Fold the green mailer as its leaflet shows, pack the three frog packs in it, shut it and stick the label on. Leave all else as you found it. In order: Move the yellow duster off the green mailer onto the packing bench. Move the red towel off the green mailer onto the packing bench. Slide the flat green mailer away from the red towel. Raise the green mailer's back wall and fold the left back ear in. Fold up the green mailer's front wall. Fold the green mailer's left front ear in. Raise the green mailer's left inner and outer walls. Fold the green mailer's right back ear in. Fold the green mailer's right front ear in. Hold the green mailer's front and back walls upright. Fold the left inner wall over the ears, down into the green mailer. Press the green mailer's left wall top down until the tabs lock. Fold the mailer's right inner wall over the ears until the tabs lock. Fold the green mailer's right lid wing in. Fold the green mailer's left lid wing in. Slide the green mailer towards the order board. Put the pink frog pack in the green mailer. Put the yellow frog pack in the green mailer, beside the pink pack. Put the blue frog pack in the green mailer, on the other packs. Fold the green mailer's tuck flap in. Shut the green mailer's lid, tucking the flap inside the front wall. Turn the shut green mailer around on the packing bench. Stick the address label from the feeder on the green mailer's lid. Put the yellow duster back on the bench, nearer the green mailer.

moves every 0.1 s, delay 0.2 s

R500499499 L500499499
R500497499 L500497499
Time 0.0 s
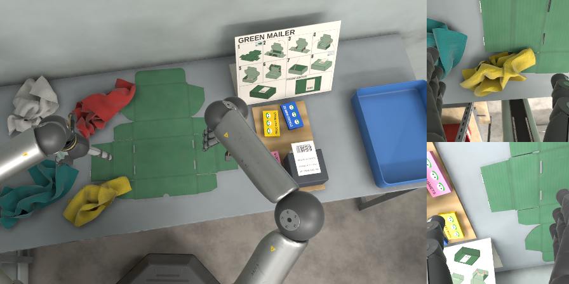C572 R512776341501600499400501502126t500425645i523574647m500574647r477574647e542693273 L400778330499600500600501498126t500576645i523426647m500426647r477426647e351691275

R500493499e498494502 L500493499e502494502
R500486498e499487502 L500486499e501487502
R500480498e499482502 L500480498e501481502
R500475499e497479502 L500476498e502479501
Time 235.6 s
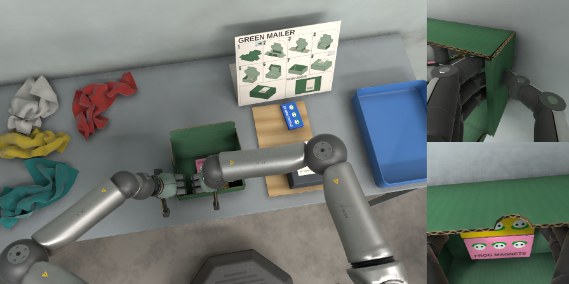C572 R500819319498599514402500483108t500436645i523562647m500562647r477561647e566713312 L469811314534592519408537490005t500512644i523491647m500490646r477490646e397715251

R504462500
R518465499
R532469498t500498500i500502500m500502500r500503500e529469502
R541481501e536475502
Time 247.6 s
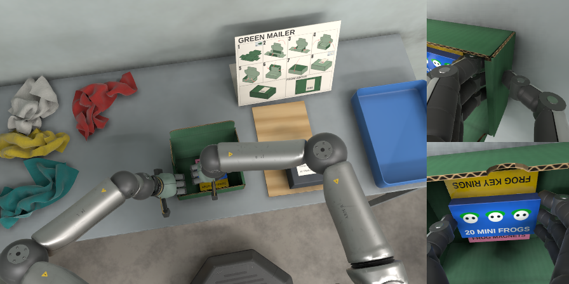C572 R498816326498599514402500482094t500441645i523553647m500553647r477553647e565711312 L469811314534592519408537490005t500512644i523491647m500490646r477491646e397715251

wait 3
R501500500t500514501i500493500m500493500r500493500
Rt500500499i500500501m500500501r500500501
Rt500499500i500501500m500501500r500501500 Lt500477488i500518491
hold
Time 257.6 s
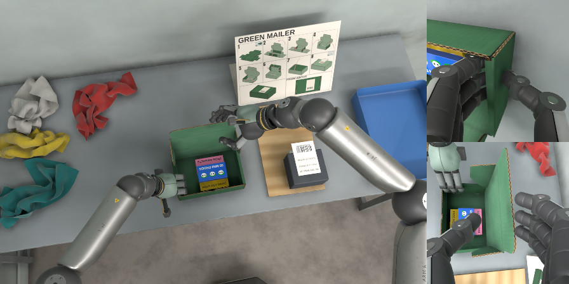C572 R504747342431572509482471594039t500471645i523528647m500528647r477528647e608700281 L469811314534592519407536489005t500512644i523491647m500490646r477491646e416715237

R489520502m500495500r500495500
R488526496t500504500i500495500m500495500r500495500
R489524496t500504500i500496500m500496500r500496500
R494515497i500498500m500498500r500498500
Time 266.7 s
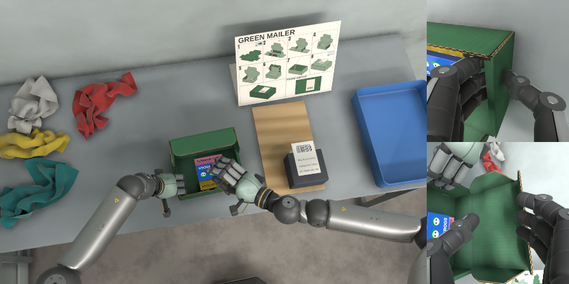C572 R501771314418530549492409541044t500469645i523530647m500530647r477530647e635736267 L469811314533592519407536489005t500513644i523490647m500490646r477491646e416715237

hold
Lt500488495i500511495m500507497r500509496
Lt500499500i500501500m500501500r500501500
Lt500501500i500499500m500499500r500499500
hold
Lt500501499i500500499m500499499r500500499
Li500499499r500499499
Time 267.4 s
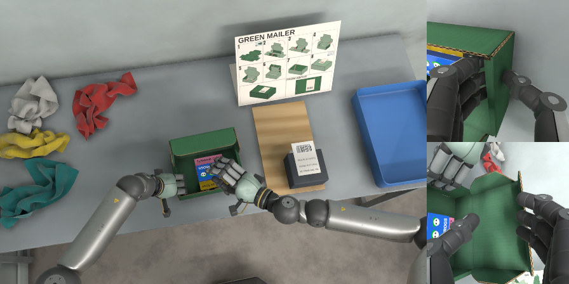C572 R501771314418530549492409541044t500469645i523530647m500530647r477530647e635736267 L469811314534592519407536489007t500514645i523488647m500489647r477490646e416715237

Lt500505500i500495500m500495500r500495500
Lt500508500i500492499m500493500r500491500
Lt500508501i500494500r500493501
Lt500503501i500497500
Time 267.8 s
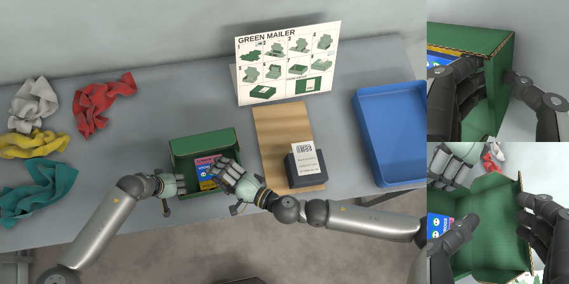C572 R501771314418530549492409541044t500469645i523530647m500530647r477530647e635736267 L469811314534592519408536489014t500517644i523485647m500486646r477487646e416715237

R500490505496500500500t500498500i500502500m500502500r500502500 L500492499t500499500i500501500m500500501r500500501
R500473514489500498500 L500480499500499500500i500501500r500501500
R501460521485500497500r500502500 L501471499t500498500r500501500
R501456523483500497500e489459516 L500468499
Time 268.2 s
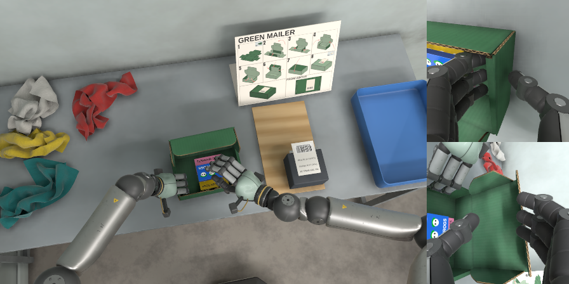C572 R501768316418532548492411545045t500468645i523531647m500531647r477530647e635735267 L469809314534592519408536489022t500521645i523482647m500481647r477481647e416715237

R501467517486500497500 L494472494501499500500t500497500i500503500m500504500r500504500
R501483507493500498500 L482480485503499501500t500495500i500505500m500506500r500505500
R500495500 L473484479505500502500t500495500i500505500m500506500r500505500
L472486476505500502500t500495500i500505500r500504500
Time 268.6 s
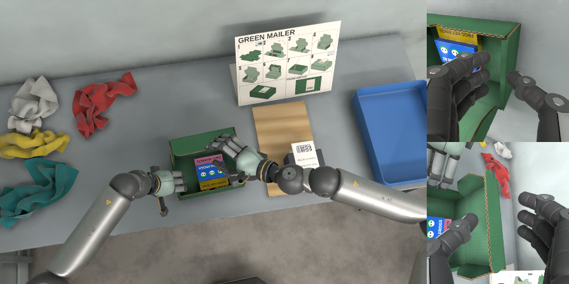C572 R501754325420545540488423563047t500467645i523532647m500532647r477532647e632720273 L467797313533592521408536488017t500519645i523483647m500484647r477484647e413709234

L472485477505499502500t500497499i500501499m500502499r500502499e480493469
L472486478505500503500t500492497i500504498m500505498r500505498e480492468
L479489482504500502500t500499500i500499500m500501500r500501500
L491496491t500496499i500502500m500502500r500502500
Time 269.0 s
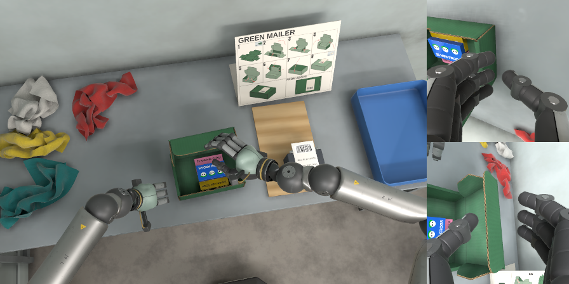C572 R501753324420545540488423563047t500467645i523532647m500532647r477532647e631719273 L454791303530591528407534490007t500514644i523488646m500489646r477488646e402706220

L499498498t500493497i500504499m500504499r500504499
L501499500t500501501i500499500m500499500r500499500
Li500499501r500498501
hold
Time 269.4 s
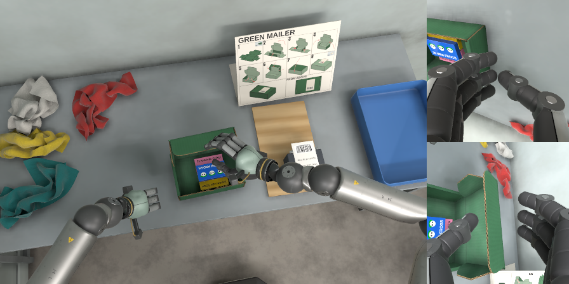C572 R501753324420545540488423563047t500467645i523532647m500532647r477532647e631719273 L450789300529591531406533491000t500509643i523490646m500492646r477491646e398705212

hold
hold
hold
R498500513493499499500 L500499499
R494501526486498497500
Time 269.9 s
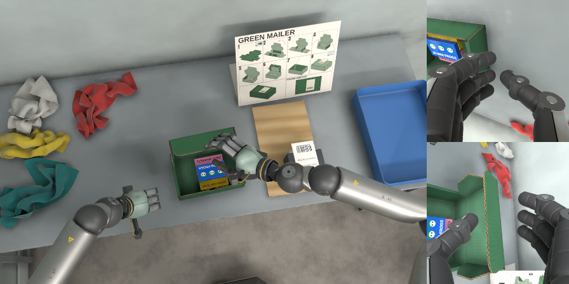C572 R501753324420545540488423563047t500467645i523532647m500532647r477532647e631719273 L450789300529591530406533491005t500512645i523489646m500490646r477489647e398705212

R492501531483498496500
R492503529483498496500
R494505523484499497500
R496508519485500497500
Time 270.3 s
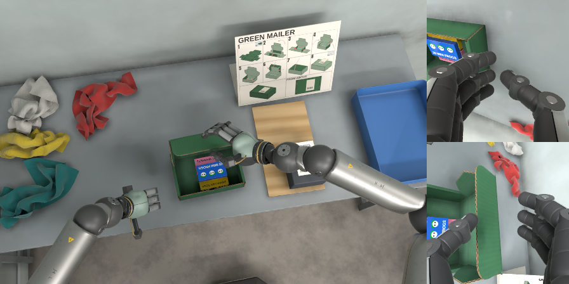C572 R498754334421554530484436575047t500467645i523532647m500532647r477532647e623716277 L450789300529591530406533491005t500512645i523489646m500490646r477489647e398705212

R498509517486500497500
R498510515486500497500
R499514506488500497500
R501518495490500497500m500499500 L501499499
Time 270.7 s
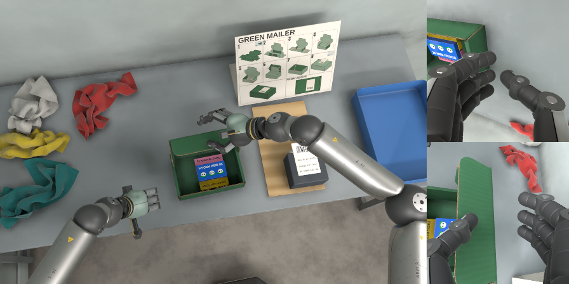C572 R496758343424563515480455587047t500467645i523532647m500532647r477532647e608712281 L450789300529591530406533491005t500512645i523489646m500490646r477489647e398705212

R506523480492501498500t500501500i500499500r500499500e503509500
R509525470493501498500e514513499
R508523473490500498500e505509499
R505520481485499497500e486504501
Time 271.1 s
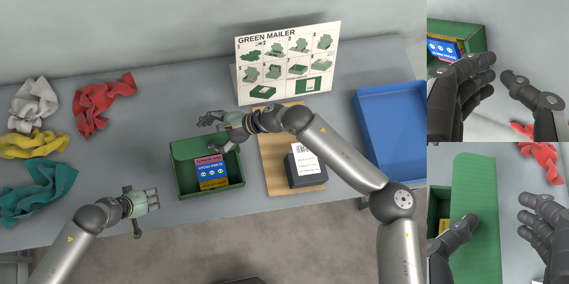C572 R496766341427568504479471593046t500467645i523532647m500531647r477532647e602713282 L450789300529591530406533491005t500512645i523489646m500490646r477489647e398705212

R503519486483500496500t500499501
R502519485485500496500
R504517483498500499500
R506515482511500502500r500497500
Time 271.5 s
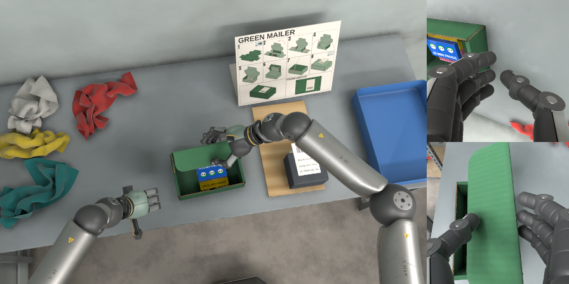C572 R499775332430570491478491597046t500468645i523531647m500531647r477532647e601716282 L450789300529591530406533491005t500512645i523489646m500490646r477489647e398705212

R507513482517500504500r500496500
R506512483517500504500t500502499r500495499
R504508489511500503500r500494499
Rr500493499
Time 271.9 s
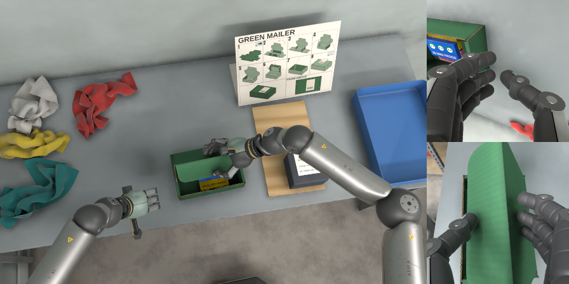C572 R500782325429570497478482596047t500466646i523531647m500531647r477534647e610722280 L450789300529591530406533491005t500512645i523489646m500490646r477489647e398705212

Rt500502499
Rr500493499
Ri500499500m500499500r500497500
R502500498501500500500t500506499i500497499m500497499r500497499
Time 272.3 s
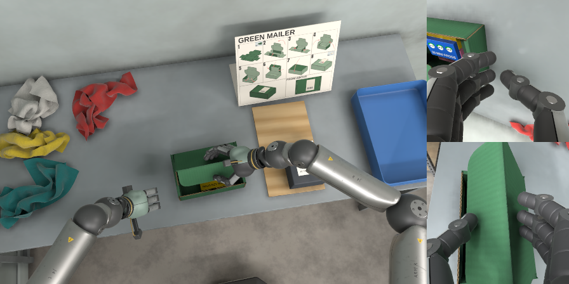C572 R501784323427568503479473594047t500466645i523531647m500531647r477533647e616726278 L450789300529591530406533491005t500512645i523489646m500490646r477489647e398705212

R502505496507500501500t500510498i500495499m500495499r500495499
R503509493512501503500t500514497i500493499m500493498r500491498
R505512491514501503500m500494499r500490498
R505512491515500503500i500495499m500493499r500489498
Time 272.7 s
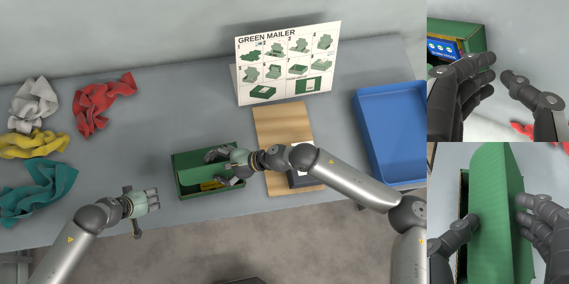C572 R501785322426567508479466592041t500470644i523528646m500528646r477533646e617727277 L450789300529591530406533491005t500512645i523489646m500490646r477489647e398705212

R504511492513500503500t500504500i500498500m500495500r500492500
R503510494512501503500t500502500m500497500r500495500e511511492
R503510495511501503500t500501500i500501500m500500499r500499500e510510492
R503512494511500503500m500501500r500501500
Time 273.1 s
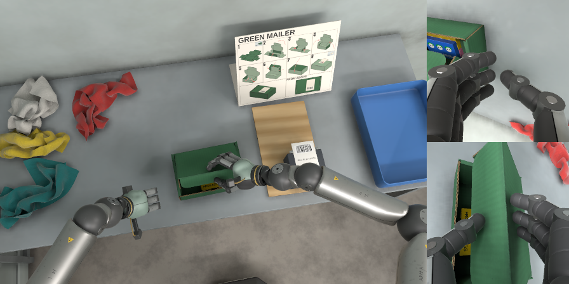C572 R502789319423561519481449584032t500476643i523523645m500525646r477530646e625733273 L450789300529591530406533491005t500512645i523489646m500490646r477489647e398705212

R503517494511500503500t500500499i500501500m500501500
R502521493510500502500
R502515495501501500500r500500499
R502508498491501498500t500499500i500502500m500501500r500500499
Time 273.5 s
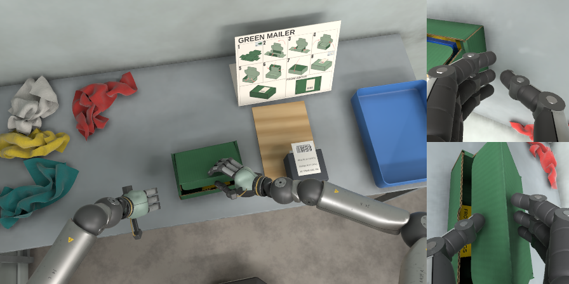C572 R502794317421554529483436575033t500475643i523524645m500526646r477532647e629738269 L450789300529591530406533491005t500512645i523489646m500490646r477489647e398705212

R501504500486500498500
R501504499487500498500t500499500i500503500m500502499r500499499
R502504494495500499500t500494500i500506500m500505500r500503500
R503504489505500501500t500493501i500507500m500506500e506503496
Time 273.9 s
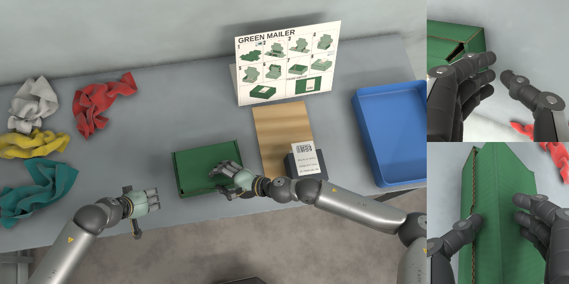C572 R503799316422558523482444581036t500473643i523525645m500527646r477534646e628739269 L450789300529591530406533491005t500512645i523489646m500490646r477489647e398705212

R505505486510500502500t500493502i500506501m500505501r500503501
R505505486510500502500
R503511488506500501500t500497501i500502501
R502518492r500496500
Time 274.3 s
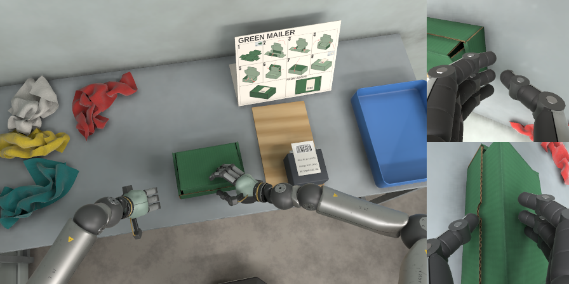C572 R504801312422556527483438577048t500467644i523532646m500533646r477541646e630740268 L450789300529591530406533491005t500512645i523489646m500490646r477489647e398705212

R501517495
R500512497t500499500r500493500
R500506498r500492500
R501499498r500492500
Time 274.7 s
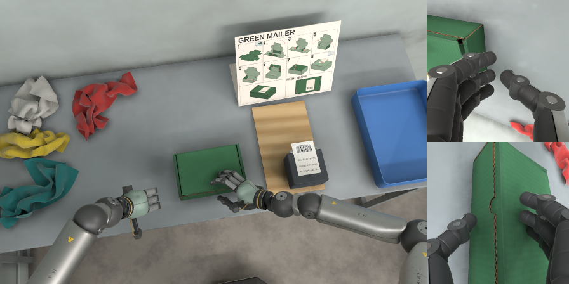C572 R505807309421554529483436575051t500465645i523534647m500533646r477543647e631745265 L450789300529591530406533491005t500512645i523489646m500490646r477489647e398705212

R501483499r500492500
R502469500501501500500t500502500i500498500m500498500r500499500e506485504
R510468502506503499500t500505500i500495500m500495500r500504500e511484501
R520473504510504498500t500509500i500492500m500492500
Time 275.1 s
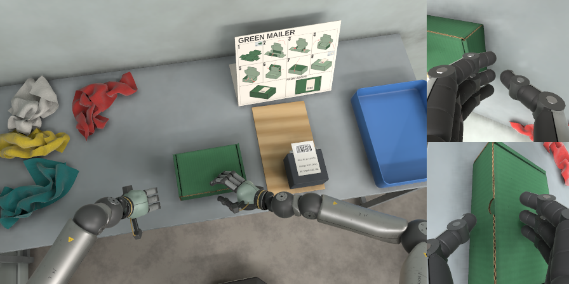C572 R505804309421554529483436575051t500465645i523534647m500533646r477536647e632744265 L450789300529591530406533491005t500512645i523489646m500490646r477489647e398705212

R525477504512505497500t500511500i500489500m500490500r500503500
R526480505513506497500t500503500i500499500m500499500r500497500
R530487506513507497500t500512497i500494499m500494499r500488499
R535494508512507497500t500502500i500498500m500498500r500497500
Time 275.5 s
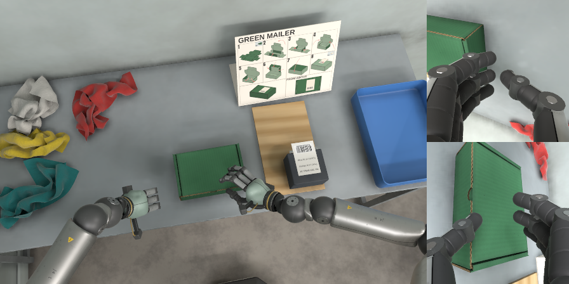C572 R513793311426552542486426565034t500473645i523525647m500525647r477540647e639739263 L450789300529591530406533491005t500512645i523489646m500490646r477489647e398705212

R538497509512507498500t500503500i500495500m500496500r500497500e522497482
R536498508512507498500m500497500r500497500
R523498504508505499500r500492500
R508499501r500490500
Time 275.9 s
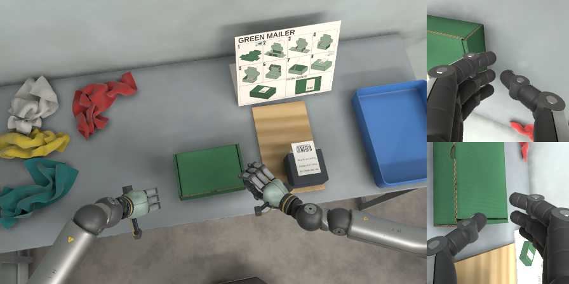C572 R528790315433546558488416552027t500477644i523521647m500522646r477534647e649737256 L450789300529591530406533491005t500512645i523489646m500490646r477489647e398705212

Rm500501500
Rt500511497i500494499m500495499r500497499
Rt500500501i500500501m500499500r500499500
Rt500499501i500501500r500496500
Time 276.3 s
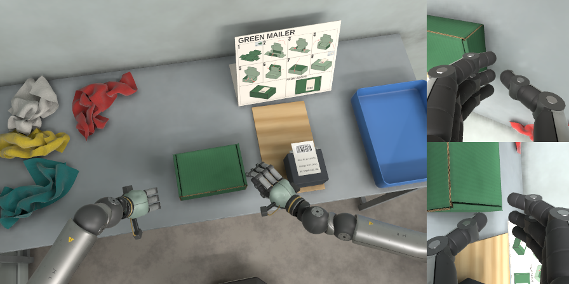C572 R532790316435543562490413549025t500478644i523520646m500521646r477524647e652737253 L450789300529591530406533491005t500512645i523489646m500490646r477489647e398705212

R498499499496501499500t500491501i500507500m500506500r500501500
R494499500489504498500t500490501i500509500m500509501r500505500
R490498501484507497500t500488500i500511500m500511500r500509500
R490499501483507497500t500488500i500512500m500512500r500511500
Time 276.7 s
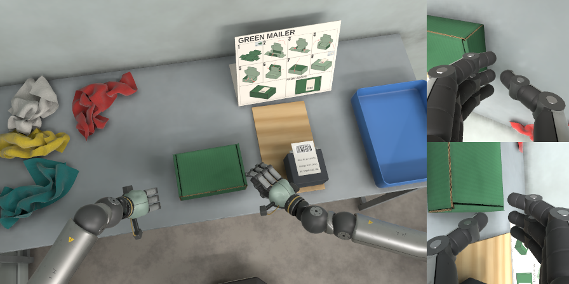C572 R531790316436547561489416553027t500477645i523522646m500522646r477523646e651737254 L450789300529591530406533491005t500512645i523489646m500490646r477489647e398705212

R490499501482507497500t500488500i500512500m500512500r500511500
R491499501482508497500t500488500i500512500m500512500r500512500
R491499501482508496500t500487500i500512500m500512500r500512500e471488525
R491499500482507496500t500487500i500512500m500512500r500512500e469486524
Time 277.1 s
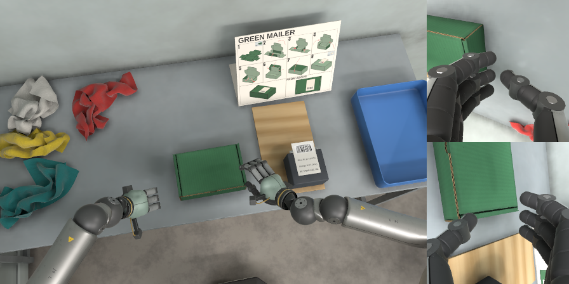C572 R527790317443562555492430571051t500466645i523534647m500534646r477534646e644733262 L450789300529591530406533491005t500512645i523489646m500490646r477489647e398705212

R491498501482507497500t500487500i500511500m500512500r500512500e468488521
R491499501482507497500t500487500i500511500m500511500r500511500e468490519
R491500501482507496500t500488500i500511500m500511500r500511500
R490499501482507496500t500488500i500512500m500511500r500511500
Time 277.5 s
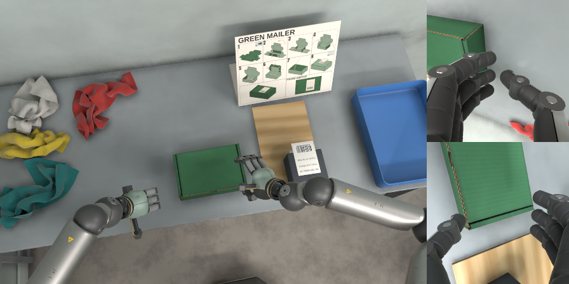C572 R523791318453579540499454589083t500450645i523550647m500550647r477550647e632729271 L450789300529591530406533491005t500512645i523489646m500490646r477489647e398705212

R490499501482507497500t500488500i500512500m500512500r500511500
R491500501483508497500t500487500i500511500m500511500r500511500
R491500501483507497500t500487499i500511499m500511499r500509500
R491500501483507497500t500493501m500508500r500508500
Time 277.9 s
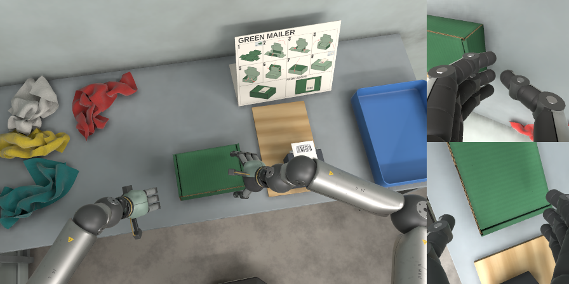C572 R519791318461589522508479597112t500435646i523565647m500564647r477564647e618725278 L450789300529591530406533491005t500512645i523489646m500490646r477489647e398705212

R488501503487503495500t500495500i500504500m500504500
R483505505494496491500
R479509506499490489500t500499499
R477509506500488488500e438481499
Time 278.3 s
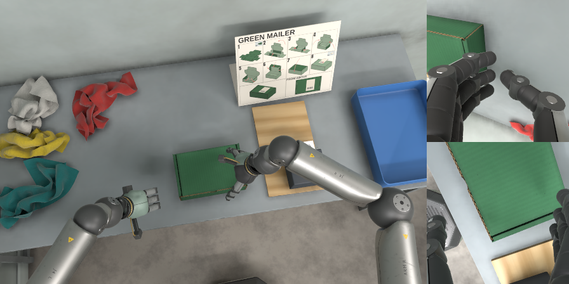C572 R515792319467594506514498599126t500425646i523574646m500574646r477574647e603722281 L450789300529591530406533491005t500512645i523489646m500490646r477489647e398705212

R477509506500488488500e430478495
R478509506501489488500e426482487
R482508505501491490500e430489482
R488504504501493493500
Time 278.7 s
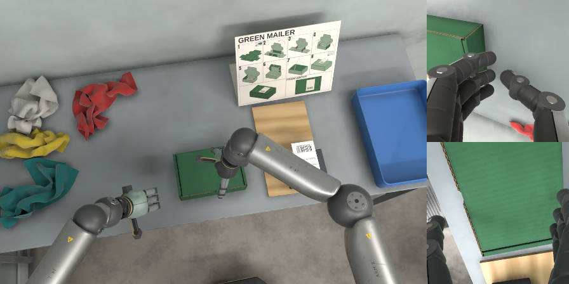C572 R505796322483599500498500600126t500425645i523574647m500574646r477574647e577714282 L450789300529591530406533491005t500512645i523489646m500490646r477489647e398705212

R493503502501495495500
R494507500500496496500e456503477
R493506500501496496500e456506475
R493496502502496496500e467504477
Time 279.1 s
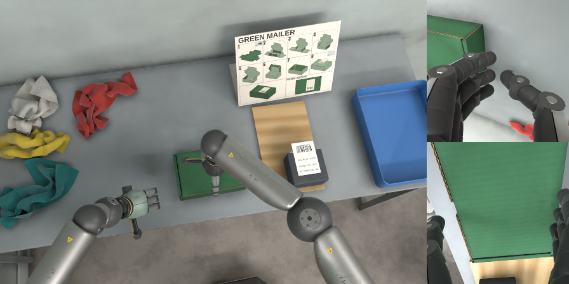C572 R498800325496600499486501599126t500425645i523574647m500574646r477574647e553712274 L450789300529591530406533491005t500512645i523489646m500490646r477489647e398705212

Re483503487
R502497498
hold
hold
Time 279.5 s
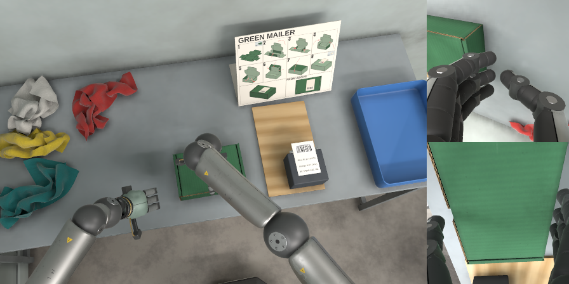C572 R495800326500600500482500598126t500425645i523574647m500574646r477574647e540713266 L450789300529591530406533491005t500512645i523489646m500490646r477489647e398705212

hold
R503499497
R504500496
R505500496
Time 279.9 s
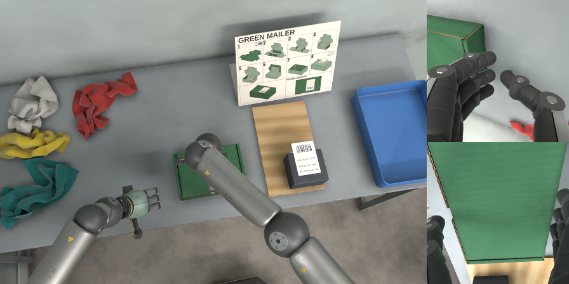C572 R496800326500600500482500598126t500425645i523574647m500574646r477574647e540713266 L450789300529591530406533491005t500512645i523489646m500490646r477489647e398705212

hold
hold
hold
hold
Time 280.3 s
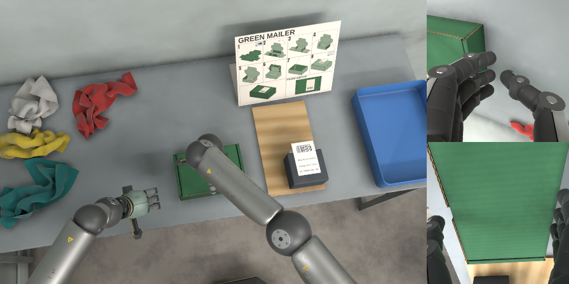C572 R496800326500600500482500598126t500425645i523574647m500574646r477574647e541712266 L450789300529591530406533491005t500512645i523489646m500490646r477489647e398705212

Rt500498499i500502499m500502499r500502499
Rt500490495i500510495m500510495r500510495
Rt500481488i500520489m500520489r500520489
Rt500477483i500524485m500524485r500524485
Rt500481484i500519486m500519486r500519486
Ri500510491
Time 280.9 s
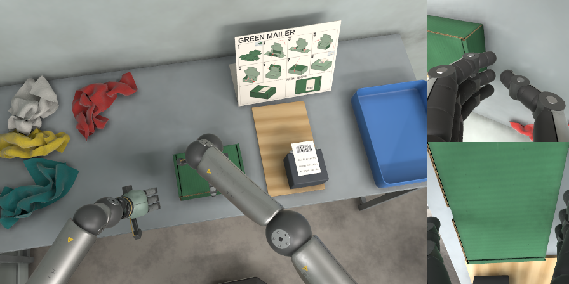C572 R496800326500600500482500598126t500416641i523584642m500584642r477584642e541712266 L450789300529591530406533491005t500512645i523489646m500490646r477489647e398705212

Rm500504496
hold
Rm500501499
R503506500
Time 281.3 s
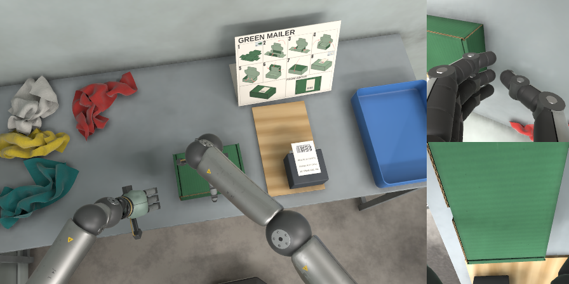C572 R496800326500600500482500598126t500400627i523601630m500601629r477601630e541712266 L450789300529591530406533491005t500512645i523489646m500490646r477489647e398705212

R503517504e496513495
R502521503e500511498
R503518500
R503515498
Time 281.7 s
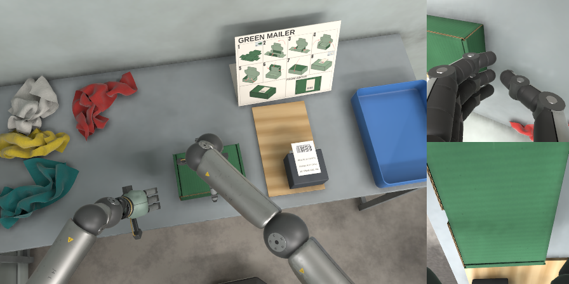C572 R496804327500600500482500598126t500398625i523601629m500601629r477603628e540715265 L450789300529591530406533491005t500512645i523489646m500490646r477489647e398705212

R502514498
R502510497
hold
hold
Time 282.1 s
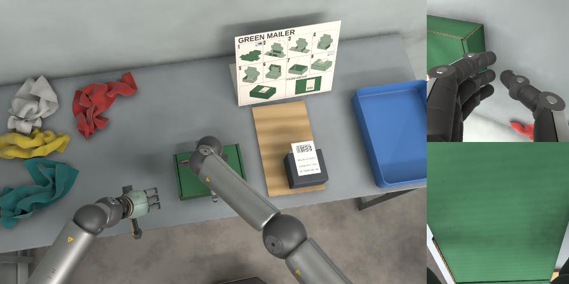C572 R497811328501600500482500598126t500398625i523601629m500601629r477603628e540719265 L450789300529591530406533491005t500512645i523489646m500490646r477489647e398705212

Ri500499500m500499500r500499500
Rt500504503i500495503m500495503r500495503
Rt500505505i500494504m500494504r500494504
Rt500504504i500496502r500495503
Rt500504504i500498501m500498501
